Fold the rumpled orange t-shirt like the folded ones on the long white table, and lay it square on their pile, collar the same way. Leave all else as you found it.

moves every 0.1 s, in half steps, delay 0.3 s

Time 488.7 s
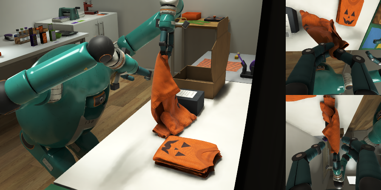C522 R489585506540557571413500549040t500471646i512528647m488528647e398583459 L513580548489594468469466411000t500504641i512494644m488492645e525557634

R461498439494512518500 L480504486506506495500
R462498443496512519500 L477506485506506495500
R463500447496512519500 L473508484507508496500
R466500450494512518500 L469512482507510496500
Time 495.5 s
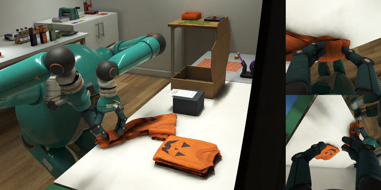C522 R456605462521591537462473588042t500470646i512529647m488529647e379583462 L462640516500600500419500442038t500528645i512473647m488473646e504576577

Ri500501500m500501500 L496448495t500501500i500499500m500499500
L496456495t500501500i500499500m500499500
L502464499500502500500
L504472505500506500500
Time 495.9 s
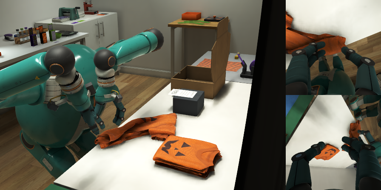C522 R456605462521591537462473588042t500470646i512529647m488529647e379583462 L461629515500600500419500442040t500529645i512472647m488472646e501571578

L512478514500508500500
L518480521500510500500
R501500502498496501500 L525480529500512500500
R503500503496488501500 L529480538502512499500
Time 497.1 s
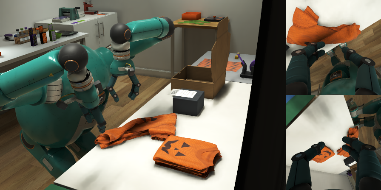C522 R459606467511594534444478580043t500470646i512530647m488530647e387583460 L477613535500600500409500458042t500530645i512471647m488471646e518564599

R535514541493482501500 L557486570501510502500t500501500i500499500m500499500
R539516546494480502500 L558486572500510500500e529506580
R543516548494480502500 L557488570502512499500e522504578
R543518550494480502500 L555488569502512499500e520510580
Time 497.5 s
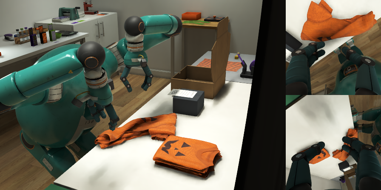C522 R466609475505596529433482572043t500470646i512530647m488530647e395583459 L489610551500600500406500466042t500530645i512471647m488471646e527566616

R545520553494480502500 L554490564501510502500e516514575
R548520557493482501500 L552492561501510502500e511514572
R550520560493482501500 L550492560502510499500
R550520562494480502500 L546494555502510499500
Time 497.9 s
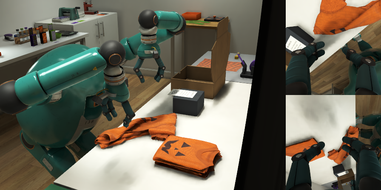C522 R475613485499597525423483561043t500470646i512530647m488530647e409583459 L502607566500600499403500474043t500531645i512471647m488471646e532568634

R554522564494480502500e576498519 L543494548500510500500
R555524566493482501500e579496525 L540496542500510500500e496506548
R555524569493482501500e581502531 L534496534502510499500e494500542
R557524570496480501500e585502538 L528498526502510499500
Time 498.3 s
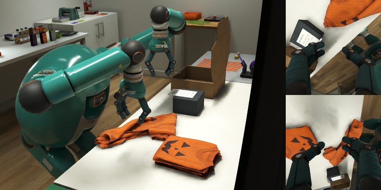C522 R486618499494598519415485550043t500470646i512530647m488530647e426583462 L512605579500600500402500482043t500531645i512471647m488471646e532572648

R559526570496480501500 L524498522500510500500
R561526572493480501500 L520500517500508500500
R560526575493480501500 L516500513500508500500
R560526575493482501500 L515500511500508500500
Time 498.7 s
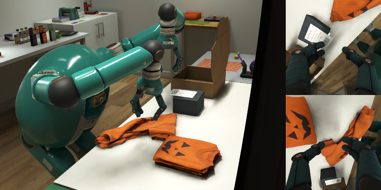C522 R498623514490599513408486537043t500470646i512530647m488530647e444584471 L519605586500600500401500489043t500531645i512471647m488471646e531572656

R562526573494482502500e572502573 L513500510500506500500
R563526578496480501500 L511500507500506500500
R547520559494484500500 L508500504500506500500
R520510527
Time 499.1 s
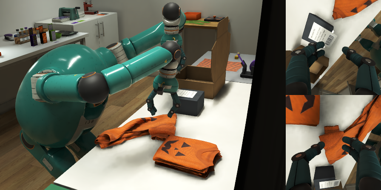C522 R512629530487599506404486524043t500470646i512530647m488530647e462585486 L523605589500600500400500495043t500531645i512471647m488471646e531574659

hold
hold
hold
R500516506502500506500
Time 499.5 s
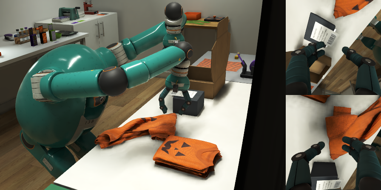C522 R520632541486599502402486516043t500470646i512530647m488530647e469586495 L525605590500600500400500499043t500531645i512471647m488471646e531574659

R499532511503500510500
R498536513502500512500
R496530511502500512500
R496528508502500512500
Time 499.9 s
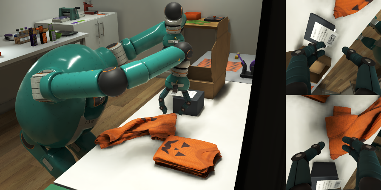C522 R519635541483599503403483516043t500470646i512530647m488530647e470589496 L524605590500600500400500499043t500531645i512471647m488471646e531574659

R498526504502500512500
R500522503501500507500
R501520502501500504500
R500518500e500504500
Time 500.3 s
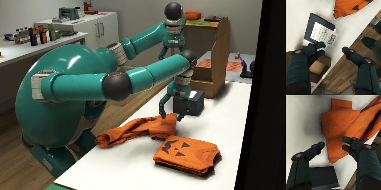C522 R519641543474597504405474515043t500470646i512530647m488530647e473593499 L525605590500600500400500499043t500531645i512471647m488471646e531574659

R500516500
R500512500500500503500
R498512501
R500512500
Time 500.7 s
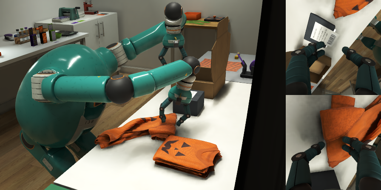C522 R519646544471596505406471515043t500470646i512530647m488530647e473595499 L525605590500600500400500499043t500531645i512471647m488471646e531574659

R500510500501500502500
Rt500499500
hold
hold
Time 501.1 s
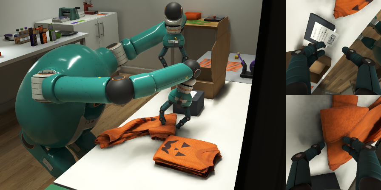C522 R519648544470595505406470515042t500470645i512530647m488530647e474596500 L525605590500600500400500499043t500531645i512471647m488471646e531574659

Rt500498501
hold
Rt500502501i500497500m500497500
Rt500505499i500495499m500495499
R500502500t500512497i500490498m500490498
R500502500t500521493i500483495m500483495
Rt500521492i500482495m500482495
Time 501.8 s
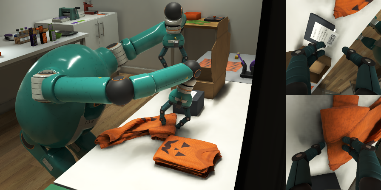C522 R519648544470595505406470515038t500473645i512527647m488527647e474596500 L525605590500600500400500499043t500531645i512471647m488471646e531574659

R500502500t500515494i500486496m500486496
Rt500505499i500493499m500493499
R502502499t500498503i500499501m500499501
Rt500496504i500501502m500501502
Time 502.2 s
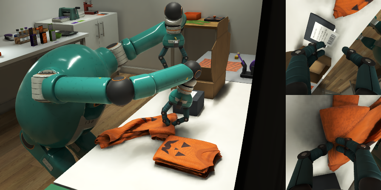C522 R519648544469595505406469515000t500494638i512510642m488510642e474597500 L525605590500600500400500499043t500531645i512471647m488471646e531574659

R500502500t500497503
R500502500t500499502i500500501m500500501
R500504500t500502500i500498500m500498500
Rt500509497i500493498m500493498
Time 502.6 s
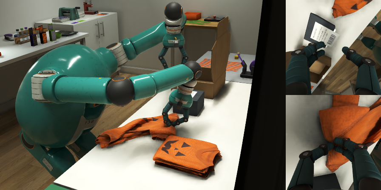C522 R519649544469595505406469515001t500491641i512510644m488510644e474597500 L525605590500600500400500499043t500531645i512471647m488471646e531574659

R500502500t500512495i500490497m500490497
R502502499t500516491i500486494m500486494
Rt500518490i500484493m500484493
R500504500t500520488i500483492m500483492
